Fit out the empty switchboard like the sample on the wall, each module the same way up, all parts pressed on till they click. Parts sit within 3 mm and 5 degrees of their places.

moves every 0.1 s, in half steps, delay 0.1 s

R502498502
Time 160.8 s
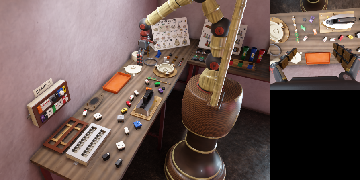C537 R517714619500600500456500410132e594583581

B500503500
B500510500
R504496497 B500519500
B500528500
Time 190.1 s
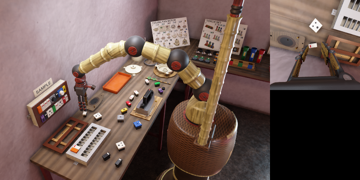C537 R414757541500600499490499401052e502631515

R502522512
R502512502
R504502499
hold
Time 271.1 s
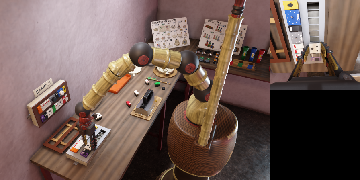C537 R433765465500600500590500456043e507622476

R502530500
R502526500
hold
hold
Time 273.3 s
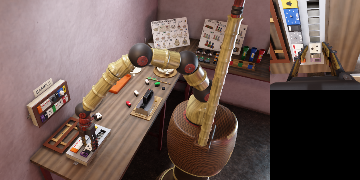C537 R433767465501600500590500456058e508622476

R534442548498520502500
R558446582500532500500
R570452604500540500500
R573460608500542500500
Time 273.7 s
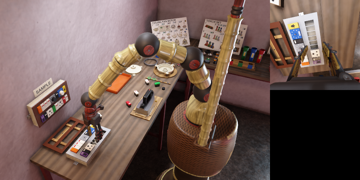C537 R441756477500600500581500442058e515612482

R573466610500544498500
R575466609502544498500
R573466610502544498500
R576464611502544498500
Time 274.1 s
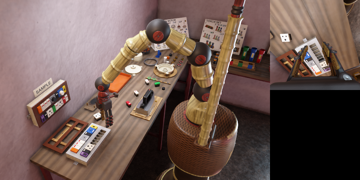C537 R457748500499600500558500419058e527602493

R576464611502544498500
R576464611502544500500
R576464611502544500500
R576464611502544498500
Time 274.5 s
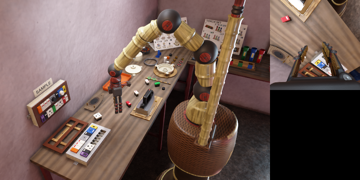C537 R472741524499600499529500404058e540594503

R574468612502544498500
R574474613502544498500
R577482615502546498500
R577490615502546498500
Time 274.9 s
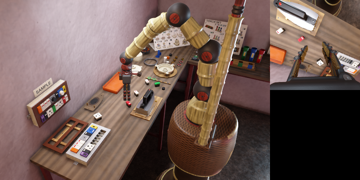C537 R488735548499600499496499400058e551590511

R577496615502544498500e518500549
R577498617502544500500
R577498617502546500500
R579498615502546498500
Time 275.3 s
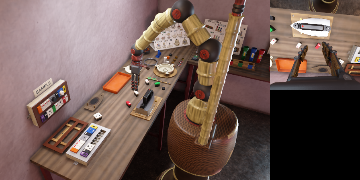C537 R504735572499600499464498407058e558589521

R577496615504546497500
R576498613504546497500
R576504613502544498500
R576514613502544498500
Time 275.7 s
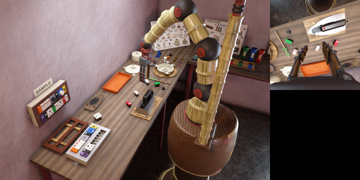C537 R520735596499600499435499424058e563592532

R571532610502544498500
R568550603504542499500
R564564595504538499500
R561568588502534498500
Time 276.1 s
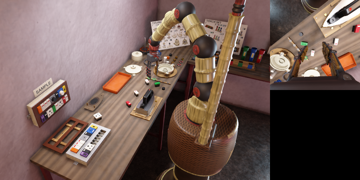C537 R535743619499600499414499449058e567599548

R549566572502528498500
R535562552504522499500
R518548527504512499500
R507532507
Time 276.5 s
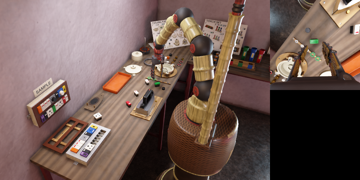C537 R545758633500600499406499466058e569611562

R500514500
hold
hold
hold
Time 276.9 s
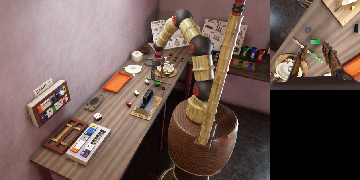C537 R545761634500600500406500466058e568614565

hold
hold
R499498494
hold
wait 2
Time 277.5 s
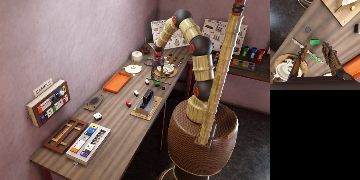C537 R545761633500600500406500466058e568614565

R499518496
R499538496
R499542494
R499530496500500500475
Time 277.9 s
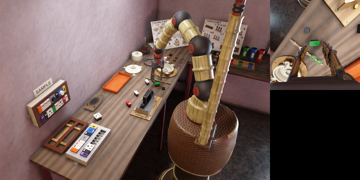C537 R544768633500600500406500466058e567618567

R501516496
R501506496
R502500498502500502500
hold
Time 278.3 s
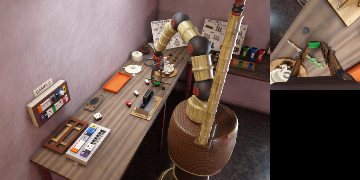C537 R544771633500600500406500466045e567620568

hold
hold
hold
hold
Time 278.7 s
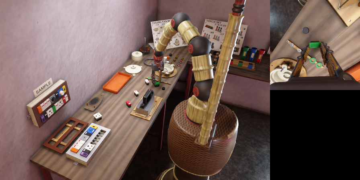C537 R544771633500600500406500466043e567620568

R499470496
R496442491500502500500
R484408471500504500500
R471392447500508500500
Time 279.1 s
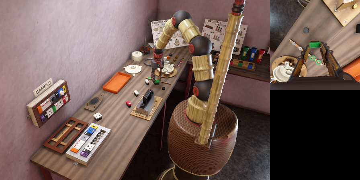C537 R543761630500600500405500467043e568613562

R458386433500510500500
R452394426498510500500
R449402423498510500500
R446410417498512500500
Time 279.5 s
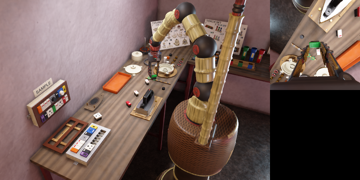C537 R533738616500600501403500474043e567597544

R440432406498514500500
R431456394496514501500
R426480388496516501500
R426492387498516500500
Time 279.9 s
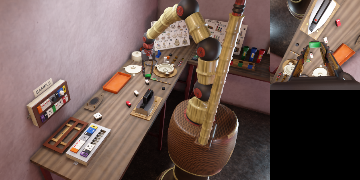C537 R521728597500600501401500483043e566590532

R425498385498516500500
R425498385498516502500
R426498387498516502500
R428498386498516502500
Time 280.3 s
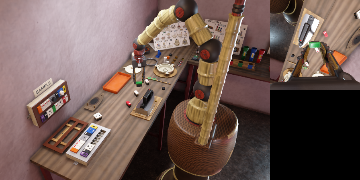C537 R504728574500600501400500496043e562587521

R426500387496516503500
R426504387496516501500
R426514388498516500500
R426522388498516502500
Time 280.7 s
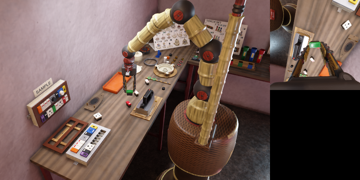C537 R488729550501600501400501507043e556587512

R429530390496516503500
R429532392496516503500
R429534392498514502500
R429534392498514502500
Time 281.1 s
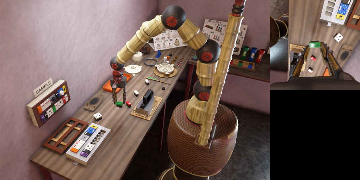C537 R473736526501600501402501519043e545591505

R429536392496516503500
R429534392496516503500
R429534392498516502500
R429534392498516502500
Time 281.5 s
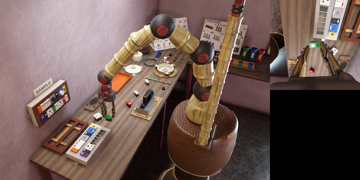C537 R457744503501600501405501530043e532598496

R429534394498516502500
R432534397498514502500
R444534414498512502500
R458536433496510503500
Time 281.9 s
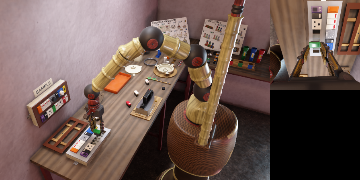C537 R441753479501600501409500541043e517610483

R476532462
R491526486498502502500
R500514498
hold
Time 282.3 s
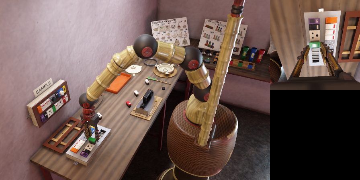C537 R437759474500600500410500543043e513614481

hold
hold
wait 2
R505496503
hold
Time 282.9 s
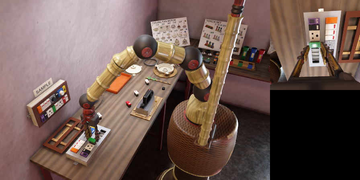C537 R437759474500600500410500543043e513615481

hold
hold
R502502502
R502508502
R502512502
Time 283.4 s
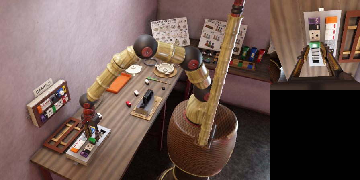C537 R437759474500600500410500543043e513615481

R502512500
R502514500
R502514500
R502508502
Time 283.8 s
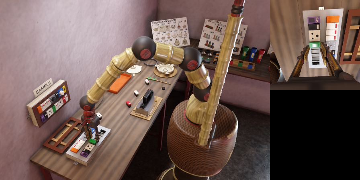C537 R437763474500600500410500544043e511617481

hold
hold
hold
R502498500500500500510
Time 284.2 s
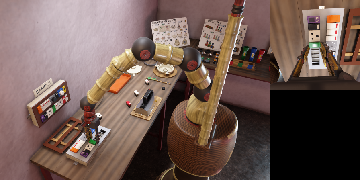C537 R437764474500600500410500543043e511618481

R502496500500500500508
hold
hold
hold
hold
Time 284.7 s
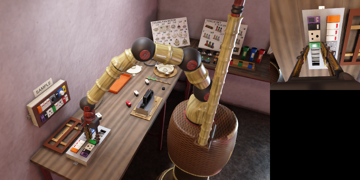C537 R437764474500600500410500543048e511618481

hold
hold
hold
R502488498
R501480496
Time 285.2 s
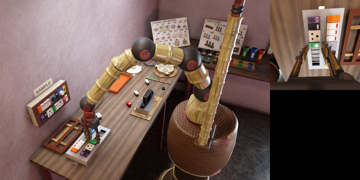C537 R437764474500600500410500543051e511618481

R498478490
R496484489
R498492492
R502496498
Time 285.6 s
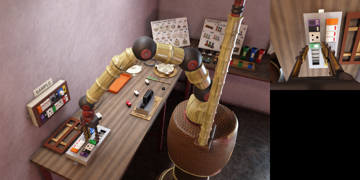C537 R436761472500600500410500543051e512616480

hold
hold
hold
R502496500500500500475
hold
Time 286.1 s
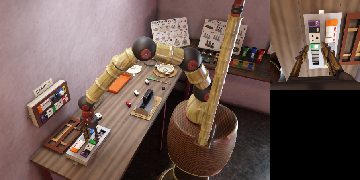C537 R436761472500600500410500543051e512616480

hold
hold
R504496501
hold
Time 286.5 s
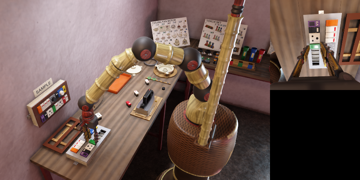C537 R436761472500600500410500543039e512617480

hold
hold
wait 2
R502510502
R502524502
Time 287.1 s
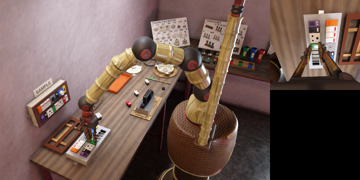C537 R436761472500600500410500543026e512616480

R502526502
R504522501
R504526501
R504530501
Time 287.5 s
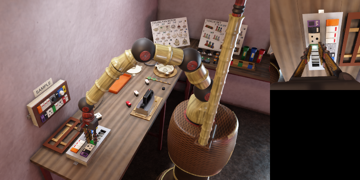C537 R436763472500600500410500543026e510619480

R504528499
R506526499
hold
hold
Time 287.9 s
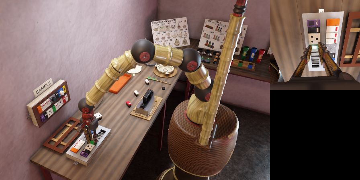C537 R436765472500600500410500543027e509620480

R506530501
hold
R506534501
R506536499
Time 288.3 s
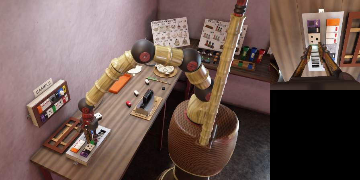C537 R436765472500600500410500544027e509620480

hold
hold
R506520499500500500504
R506506499
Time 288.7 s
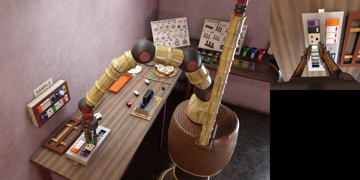C537 R436765472500600500410500544027e509621480

R506494501
R506486499500500502500
R508484498
hold
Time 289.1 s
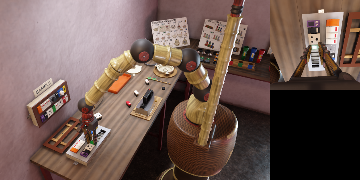C537 R435764471500600500410500544030e510619480

R507492503
hold
hold
hold
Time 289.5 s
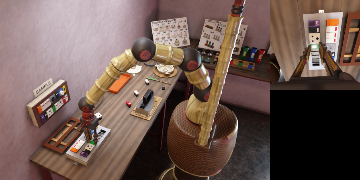C537 R436763472500600500410500544031e511618480

hold
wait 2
R505478505
R511460516500502500500
R528454549500508500500
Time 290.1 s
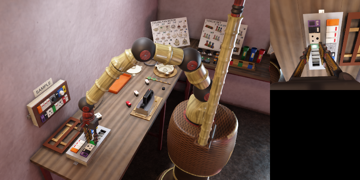C537 R436762472500600500410500544031e512617480

R548464586500512500528
R559478608500514500500
R560486616500516500500
R563492618500516500500
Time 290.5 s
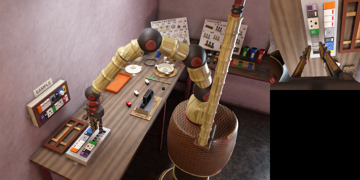C537 R445754488500600500414500550031e519608488

R563492618500516500500
R563492618502516500500
R565492617502516498500
R565492617502516498500
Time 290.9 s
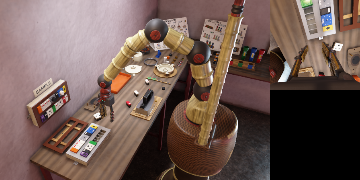C537 R458753513499600499420500560059e527603501

R563490620502516500500
R563490620502516500500
R565492617502516500500
R563494618502516498500
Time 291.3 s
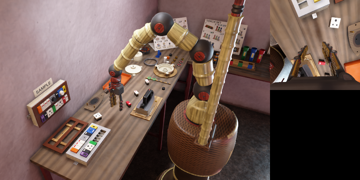C537 R471752538499600499428500570059e535601513

R563494620504516497500
R563496620504516499500
R563496620502516500500
R563496620502516500500
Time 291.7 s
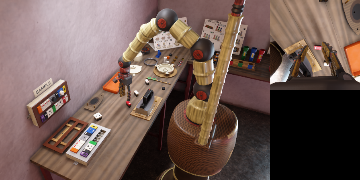C537 R485751563500600499437500578059e541600525

R563498620502516500500
R562502616502516500500
R557506611502516498500
R544524585504512497500
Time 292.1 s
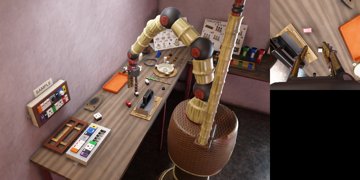C537 R498751588499600499447500585059e548603538

R530542557504508499500
R516542527
R504530507
R500514498
